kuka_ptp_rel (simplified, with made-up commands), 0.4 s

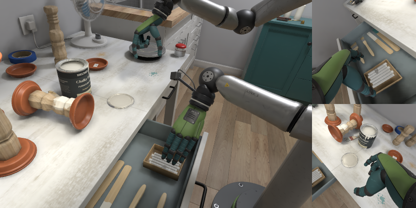R joints 45 20 -23 72 42 -77 22, 677 -188 289, -17 35 -92, 98 2 -17, 49, tips 15 3 124, 15 91 125, 6 44 74, -10 40 66, -22 39 59. L joints 34 8 -54 73 -5 -94 109, 577 95 120, 11 -8 -99, -49 -87 1, 96, tips 15 12 123, 21 -106 124, 4 -106 125, -12 -107 121, -28 -103 103. Camera 673 542 586, -5 -81 -58, -100 1 8

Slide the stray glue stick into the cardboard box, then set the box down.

R: GRIP(49.2)
L: PTP_REL {A1 0.45, A2 8.66, A3 0.45, A4 15.24, A5 5.07, A6 -2.59, A7 -9.14}
